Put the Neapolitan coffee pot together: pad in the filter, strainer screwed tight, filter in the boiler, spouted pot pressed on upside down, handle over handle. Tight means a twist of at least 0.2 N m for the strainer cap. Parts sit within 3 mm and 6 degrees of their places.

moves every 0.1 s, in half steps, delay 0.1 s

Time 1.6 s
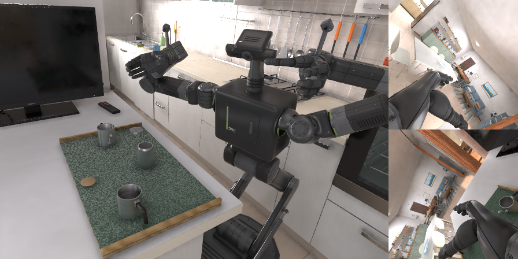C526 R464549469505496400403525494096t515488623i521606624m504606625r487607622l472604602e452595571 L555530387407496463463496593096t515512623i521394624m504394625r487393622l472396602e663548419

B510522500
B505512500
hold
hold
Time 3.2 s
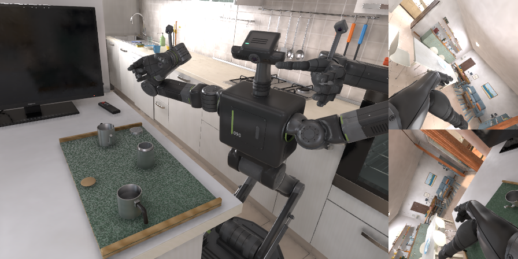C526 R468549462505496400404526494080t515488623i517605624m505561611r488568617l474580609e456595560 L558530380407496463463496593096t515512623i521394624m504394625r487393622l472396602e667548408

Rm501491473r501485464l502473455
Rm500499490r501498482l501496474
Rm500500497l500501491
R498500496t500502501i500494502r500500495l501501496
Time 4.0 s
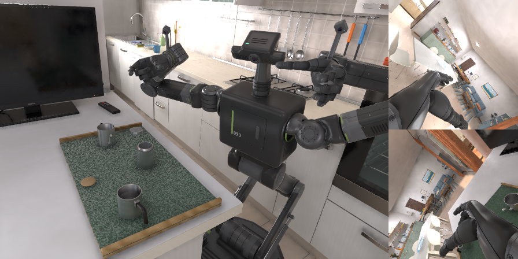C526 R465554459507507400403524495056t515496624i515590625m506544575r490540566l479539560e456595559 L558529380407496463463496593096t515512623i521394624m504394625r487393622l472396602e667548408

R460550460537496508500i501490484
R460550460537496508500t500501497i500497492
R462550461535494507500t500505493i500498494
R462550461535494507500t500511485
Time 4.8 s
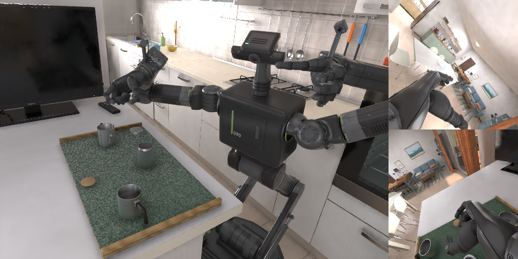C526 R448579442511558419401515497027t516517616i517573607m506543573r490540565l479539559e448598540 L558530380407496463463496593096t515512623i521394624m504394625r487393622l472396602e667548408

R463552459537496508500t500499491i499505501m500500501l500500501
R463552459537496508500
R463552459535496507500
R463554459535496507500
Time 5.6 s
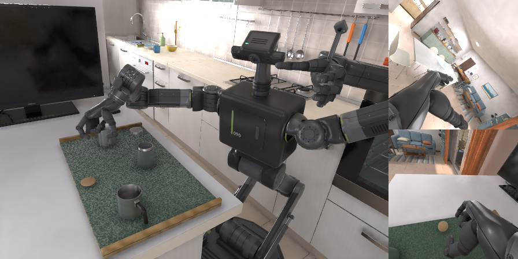C526 R432604426507592461400506495031t516515607i516578608m506543574r490540566l478539560e446598516 L558530379407496463463496593096t515512623i521394624m504394625r487393622l472396602e667548408

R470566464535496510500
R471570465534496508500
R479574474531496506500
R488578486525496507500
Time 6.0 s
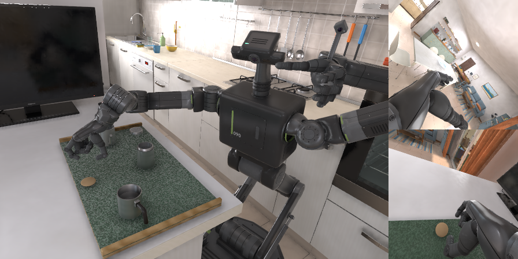C526 R426619419503599487400502493031t516515607i516578608m506543574r490540566l478539560e447598504 L558530379407496463463496593096t515512623i521394624m504394625r487393622l472396602e667548408

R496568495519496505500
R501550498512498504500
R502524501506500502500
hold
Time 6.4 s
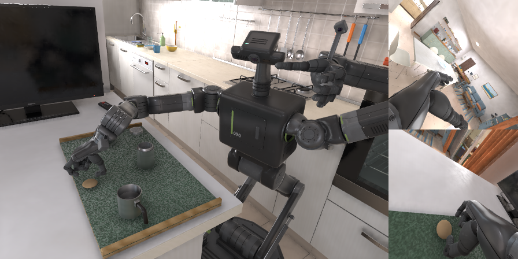C526 R425633418500600500400500491031t516515607i516578608m506543574r490540566l478539560e448601498 L558530379407496463463496593096t515512623i521394624m504394625r487393622l472396602e667548408

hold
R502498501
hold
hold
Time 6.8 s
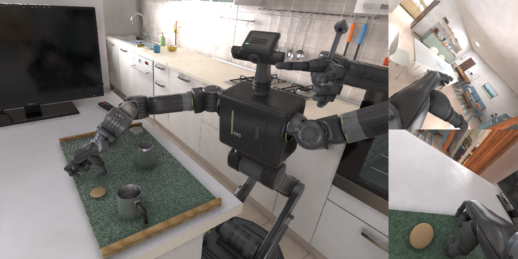C526 R425633418500600500400500491031t516515607i516578608m506543574r490540566l478539560e448601498 L558530379407496463463496593096t515512623i521394624m504394625r487393622l472396602e667548408

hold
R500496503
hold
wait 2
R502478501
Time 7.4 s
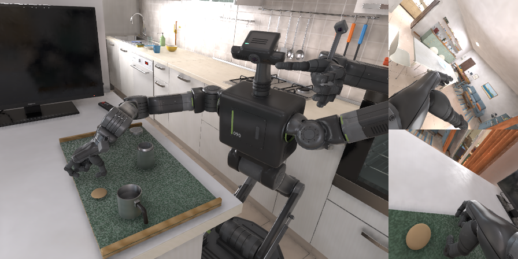C526 R425633418500600500400500491031t516515607i516578608m506543574r490540566l478539560e448601498 L558530379407496463463496593096t515512623i521394624m504394625r487393622l472396602e667548408

R503458500
R515444487e503462482
R530446470e510456465
R549462449e517458448
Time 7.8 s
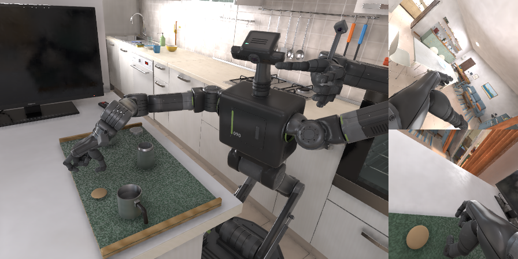C526 R426626417500600500400500491031t516515607i516578608m506543574r490540566l478539560e449597497 L558530379407496463463496593096t515512623i521394624m504394625r487393622l472396602e667548408

R559488439e522468441
R549518449
R531540466
R514546485
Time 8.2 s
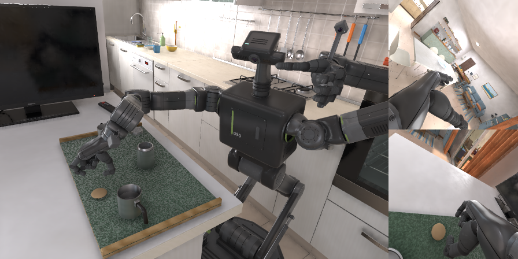C526 R437623406500600500400500491031t516515607i516578608m506543574r490540566l478539560e453591486 L558530379407496463463496593096t515512623i521394624m504394625r487393622l472396602e667548408

R504538498
R500522503
hold
hold
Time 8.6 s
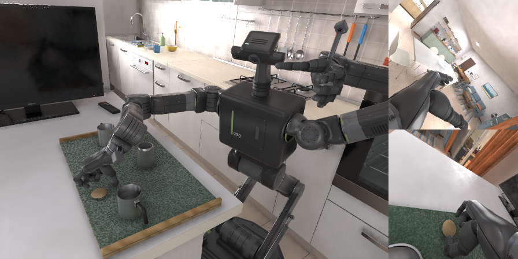C526 R438631404500600500400500491031t516515607i516578608m506543574r490540566l478539560e453595484 L558530379407496463463496593096t515512623i521394624m504394625r487393622l472396602e667549408

R500498503
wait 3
R499498504
hold
hold
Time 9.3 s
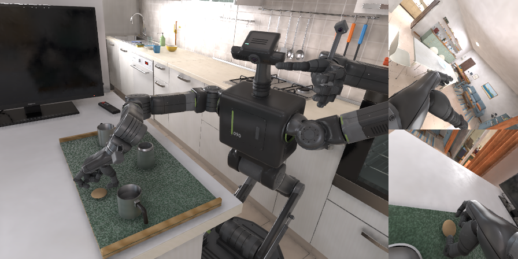C526 R438631404500600500400500491031t516515607i516578608m506543574r490540566l478539560e453595484 L558530379407496463463496593096t515512623i521394624m504394625r487393622l472396602e667549408

hold
R500500503
R500504503
R500508503
R500510503
R500510503
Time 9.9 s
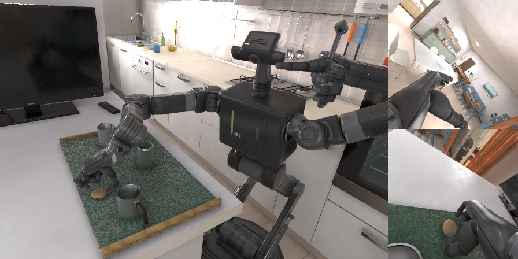C526 R438632404500600500400500491031t516515607i516578608m506543574r490540566l478539560e453595485 L558530379407496463463496593096t515512623i521394624m504394625r487393622l472396602e667549408

R499510502
R499508502
R500508503
R500510503
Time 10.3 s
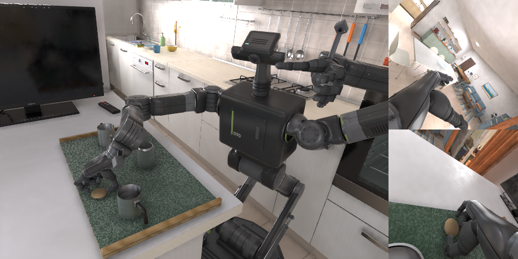C526 R438635404500600500400500491031t516515607i516578608m506543574r490540566l478539560e453597485 L558530379407496463463496593096t515512623i521394624m504394625r487393622l472396602e667549408

R502510501
R502510501498498499500
R500510503
R500506503
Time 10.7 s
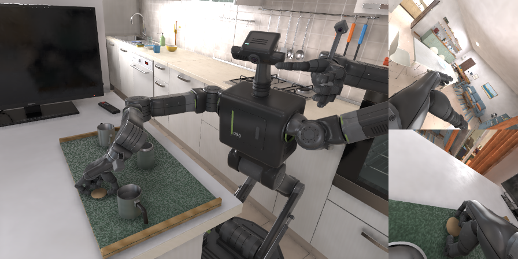C526 R438638404500600500400500490031t516515607i516578608m506543574r490540566l478539560e453598485 L558530379407496463463496593096t515512623i521394624m504394625r487393622l472396602e667549408

R499502502
R500498503
hold
hold
R499498502
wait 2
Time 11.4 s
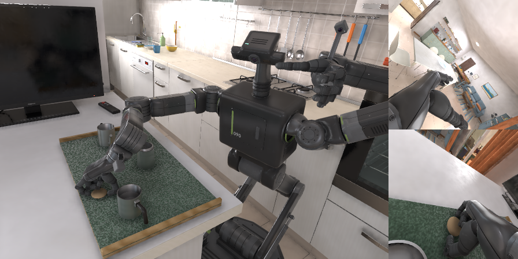C526 R438638404501600500400501490031t516515607i516578608m506543574r490540566l478539560e453598486 L558530379407496463463496593096t515512623i521394624m504394625r487393622l472396602e667549408

Rt501504499i501496500
Rt501505499i501495500
R502500501t501505500i501495500
Rt499500500i500499500
Rt500502499i500497499m500500499r500500499l501500498
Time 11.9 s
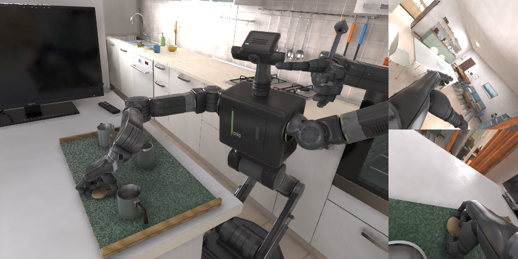C526 R438638404500600500400500490026t516519607i517575608m506543574r490540566l478539560e453598485 L558530379407496463463496593096t515512623i521394624m504394625r487393622l472396602e667549408

Rt500503499i500496499m500500497r500500497l501500497
R499502502t500504500
Rm500500497r500500497l501500497
Rm500500497r500500497
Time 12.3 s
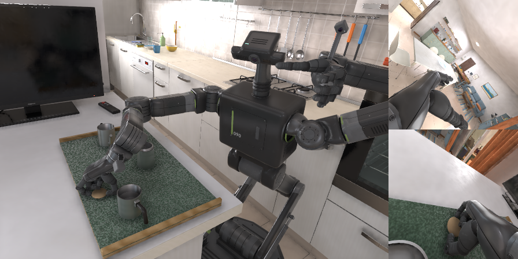C526 R438638404501600500400500490025t516519606i516575607m506543571r490540563l479539557e453598485 L558530379407496463463496593096t515512623i521394624m504394625r487393622l472396602e667549408

R500500503t501504499m500500497r500500497l500500498
Rm500500497r500500497l500500498
hold
Rm500500497r500501498l500501498
hold
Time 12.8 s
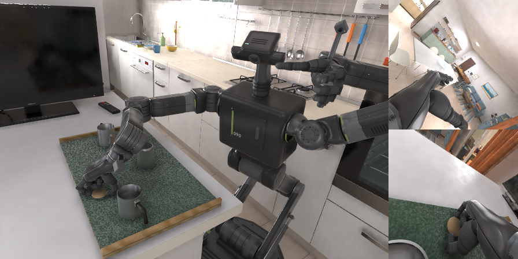C526 R438638404501600500401501490025t516519606i516575607m506543567r490540560l479539554e453598485 L558530379407496463463496593096t515512623i521394624m504394625r487393622l472396602e667549408

hold
R499484502m500501499r500501499l500501499
R499468502500496500500
R500448503499492502500i501496499r500502499
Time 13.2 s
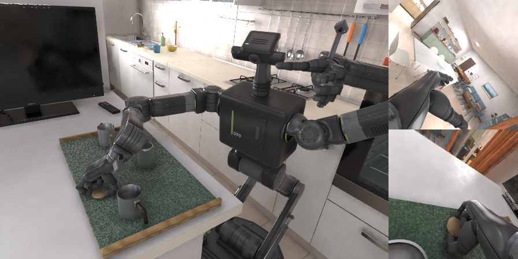C526 R438637404501600500400501490023t517520606i516574607m506544565r490541558l478541553e453598485 L558530379407496463463496593096t515512623i521394624m504394625r487393622l472396602e667549408

R504430508499490502500
R515420527500482500500
R528424549500474500500
R540436566500466500500
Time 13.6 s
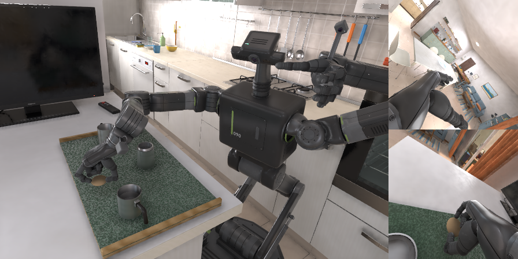C526 R440624406500600500402500481024t517520606i517574608m506544564r490543557l478541552e452591488 L558530379407496463463496593096t515512623i521394624m504394625r487393622l472396602e667549408

R546450575501464498500
R547458579501464498500
R549466581501464498500
R550470579501464498500
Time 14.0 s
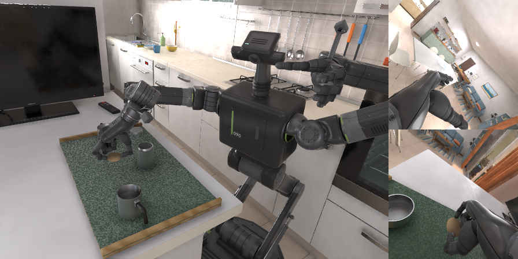C526 R449613421500600499410500457024t517520606i517574608m506544564r490543557l478541552e447588504 L558530379407496463463496593096t515512623i521394624m504394625r487393622l472396602e667549408

R550472579501462498500
R550478579501462498500
R547488574501464498500
R538510559501466498500
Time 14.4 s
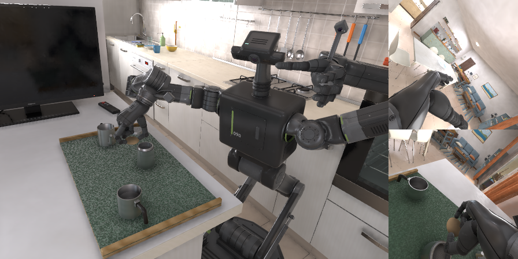C526 R459607438500600500425499434024t517520606i517574608m506544564r490543557l478541552e446587521 L558530379407496463463496593096t515512623i521394624m504394625r487393622l472396602e667549408

R527530544501470498500
R516540525501480498500
R504538508500488497500
R500524500
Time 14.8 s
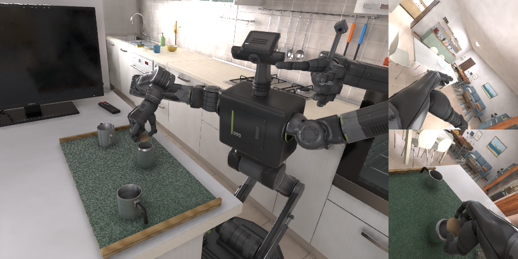C526 R465612448500600500440500420024t517520606i517574608m506544564r490543557l478541552e447591534 L558530380407496463463496593096t515512623i521394624m504394625r487393622l472396602e667549408

hold
R501500498
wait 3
R498498499
R500498497
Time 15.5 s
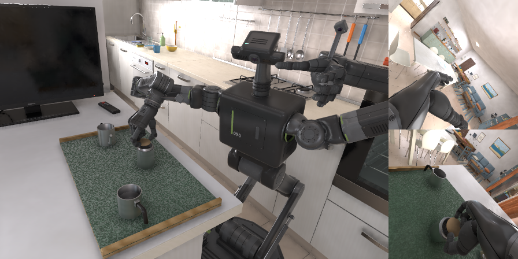C526 R466615448501600500442500419024t517520606i517574608m506544564r490543557l478541552e447593536 L558530380407496463463496593096t515512623i521394624m504394625r487393622l472396602e667549408

hold
hold
hold
R500502500
R503506500
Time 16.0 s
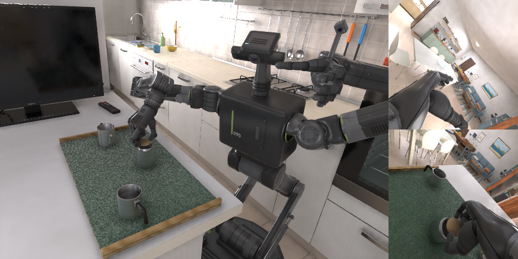C526 R466615448501600500442500419024t517520606i517574608m506544564r490543557l478541552e447593535 L558530380407496463463496593096t515512623i521394624m504394625r487393622l472396602e667549408

R504508498
R504510498
R503510500
R502510501
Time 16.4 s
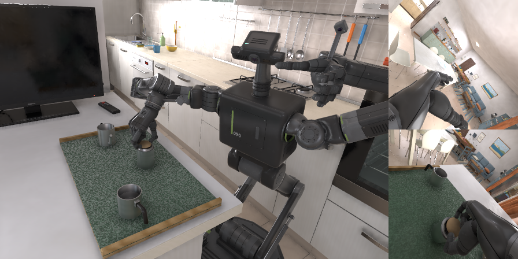C526 R466617447501600500442500419024t517520606i517574608m506544564r490543557l478541552e447593535 L558530380407496463463496593096t515512623i521394624m504394625r487393622l472396602e667549408

R500508500
R500498500
hold
hold
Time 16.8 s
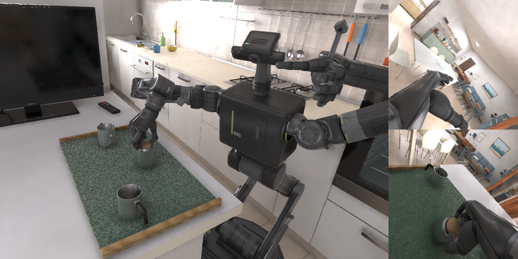C526 R466618447501600500442500419024t517520606i517573607m506544564r490543557l478541552e447594536 L558530380407496463463496593096t515512623i521394624m504394625r487393622l472396602e667549408

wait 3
Ri500497499
Rt500501500i500499500
Rt500499500i500501500
R500496500t500498500i500502500
R500482500t499498500i500503500
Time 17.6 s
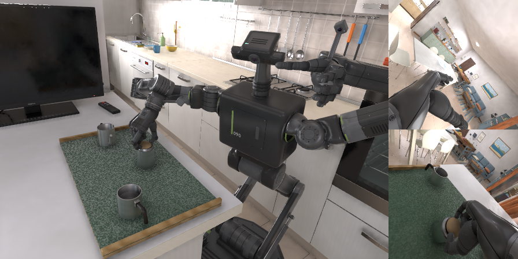C526 R466618447501600500442500419024t517520606i517574607m506544564r490543557l478541552e447594535 L558530380407496463463496593096t515512623i521394624m504394625r487393622l472396602e667549408

R499462502t499497500i499503500m500500501r500500501l500500501
R497444510500502500500t499496502i499504502m500499505r500498503
R492438524502506501500m500500506r500498504l501497503
R481458554502508501500m500500506r500498504l501498504
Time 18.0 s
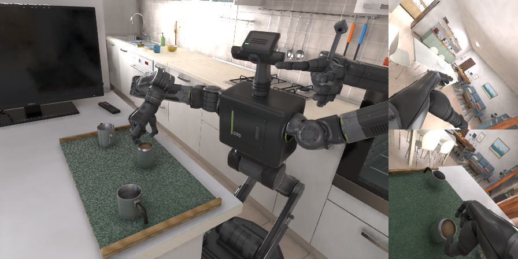C526 R466611448501600500441500419029t516516607i516578608m506544566r490542558l478541553e447591534 L558530380407496463463496593096t515512623i521394624m504394625r487393622l472396602e667549408

R471488581500510500500m500500505r500498503
R467512596500510500500r500499503l500500502
R467524598500508500500m500500502l500500502
R468528594500508500500r500500502
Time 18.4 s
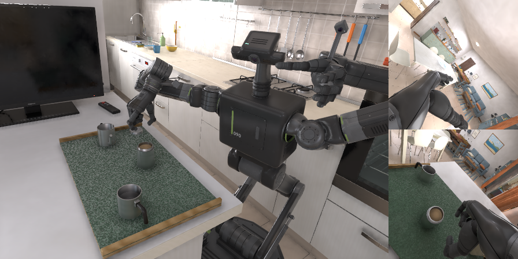C526 R461607463500600500436500423032t516515608i516579609m506544573r491539563l479539557e452591550 L558530380407496463463496593096t515512623i521394624m504394625r487393622l472396602e667549408

R468530591500508500500r500501501l500500502
R468534591500508500500r500501501
R469534592502508501500r500501501
R469534592502508501500e603498586
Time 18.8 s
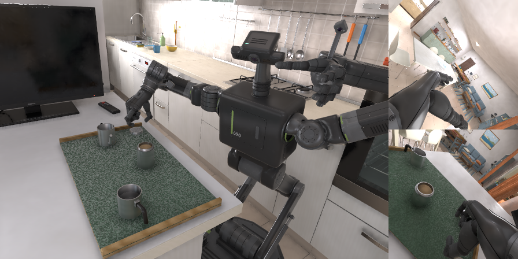C526 R453614484500600499432500427032t516515608i516579609m506544574r490540565l478539559e468592576 L558530380407496463463496593096t515512623i521394624m504394625r487393622l472396602e667549408

R470534588500508500500e599502568
R471532581500508500500e590504554
R472530572500508500500
R479524554500508500500
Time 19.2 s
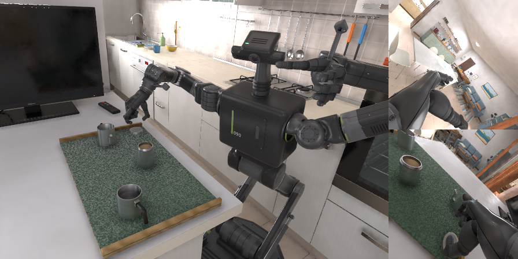C526 R447621503500600500427500431032t516515608i516579609m506544574r491540566l478539559e489592592 L559529380407496463463496593096t515512623i521394624m504394625r487393622l472396602e667549408

R485520536503508500500
R492512517
hold
hold
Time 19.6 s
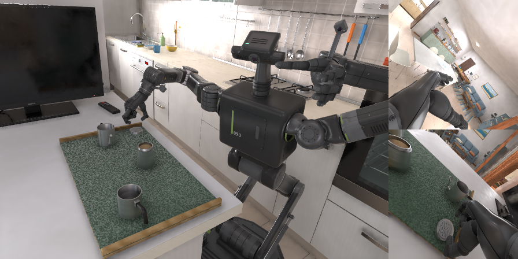C526 R444626512500600500424500435032t516515608i516579609m506544574r491540566l478539559e498592596 L558529380407496463463496593096t515512623i521394624m504394625r487393622l472396602e667548408

R500498497500500500500
hold
L501500496
L506502489502500501500
L510504480504500501500
L516506472506500502500e513524493
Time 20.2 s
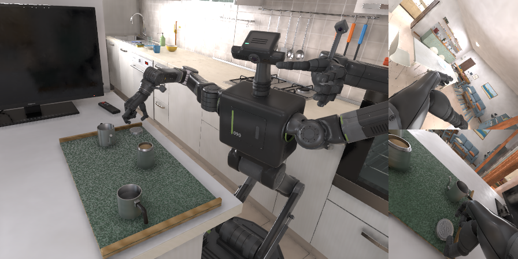C526 R444626512500600500424500435032t516515608i516579609m506544574r491540566l478539559e498592596 L559530379407496463463496593096t515512623i521394624m504394625r487393622l472396602e667549408

L520510465508500503500e518530493
L523514460508500503500e518540486
L523520454510502503500e517550481
L521526450512504504500e517558475
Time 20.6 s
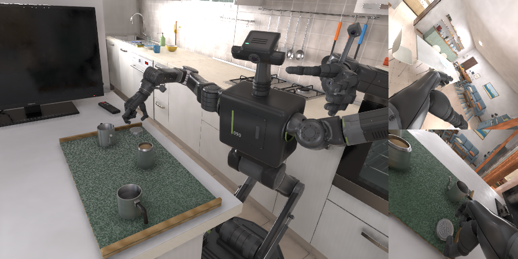C526 R444626512500600500424500435032t516515608i516579609m506544574r491540566l478539559e498592596 L563532373407496463464490593096t515512623i521394624m504394625r487393622l472396602e670556405

L516534449513506503500e513564470
L509540449513510503500e508568466
L499546452515514504500e501572463
L486552456513518503500e490576457
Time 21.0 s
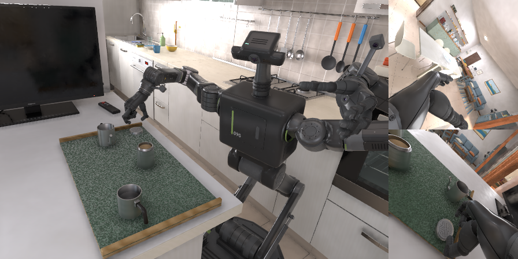C526 R444626512500600500424500435032t516515608i516579609m506544574r491540566l478539559e498592596 L567539363405497468469481593096t515512623i521394624m504394625r487393622l472396602e673570399

L470558464513522500500e481576453
L452558473511526499500e467572447
L436558488508530499500e455568443
Re502502501 L420558502505532496500e445564443
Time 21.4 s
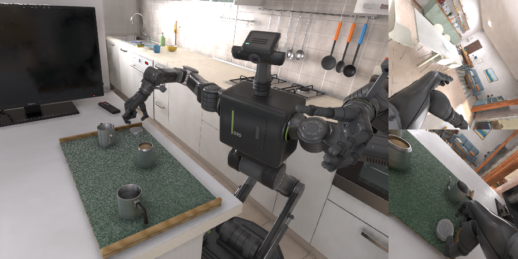C526 R444626512500600500424500435032t516515608i516579609m506544574r491540566l478539559e498592596 L561551356401498484485472595096t515512623i521394624m504394625r487393622l472396602e669586389

L407554517501536496500e435554443
L395546535496540495500e425546443
L390548552495542494500e419536448
L386542569490544493500e414522451
